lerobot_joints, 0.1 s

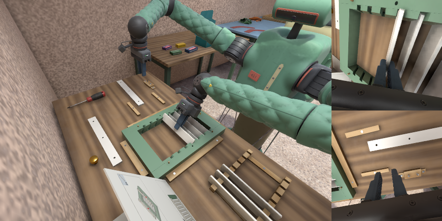R joints 132 57 -123 111 -69 85 -140, 701 -341 157, 0 1 -100, 11 -99 -1, 22. L joints 107 28 -104 123 64 -83 14, 694 -17 44, 57 6 -82, -82 -8 -57, 6. Torso joints 464. Camera 990 320 532, -42 -62 -67, -84 54 3
{"right_j1.pos": 132.0, "right_j2.pos": 56.9, "right_j3.pos": -123.1, "right_j4.pos": 110.7, "right_j5.pos": -68.6, "right_j6.pos": 85.3, "right_j7.pos": -139.7, "right_grip.pos": 20, "left_j1.pos": 106.9, "left_j2.pos": 27.6, "left_j3.pos": -104.4, "left_j4.pos": 122.6, "left_j5.pos": 64.2, "left_j6.pos": -83.4, "left_j7.pos": 13.7, "left_grip.pos": 5, "t1.pos": 464.4}

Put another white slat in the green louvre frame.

{"right_j1.pos": 132.0, "right_j2.pos": 56.9, "right_j3.pos": -123.1, "right_j4.pos": 110.7, "right_j5.pos": -68.6, "right_j6.pos": 85.3, "right_j7.pos": -139.7, "right_grip.pos": 20, "left_j1.pos": 105.8, "left_j2.pos": 27.7, "left_j3.pos": -105.1, "left_j4.pos": 121.8, "left_j5.pos": 62.7, "left_j6.pos": -82.5, "left_j7.pos": 13.3, "left_grip.pos": 0, "t1.pos": 464.5}
